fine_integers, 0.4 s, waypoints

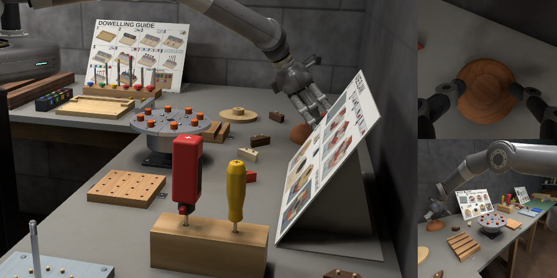R 648 679 80, 38 39 -84, 72 -69 0, 63, tips 0 -44 176, 30 125 157, 0 42 178, -30 124 157. Camera 1241 -630 478, -57 76 -33, 80 61 3
64799,67861,8032,-25889,-11121,-7682,6277,0,-4407,17618,3034,12495,15664,0,4200,17828,-3034,12430,15727

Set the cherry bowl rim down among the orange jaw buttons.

64778,67879,6520,-25879,-11119,-7700,5331,0,-3907,17618,3034,12475,15657,0,3700,17828,-3034,12355,15799
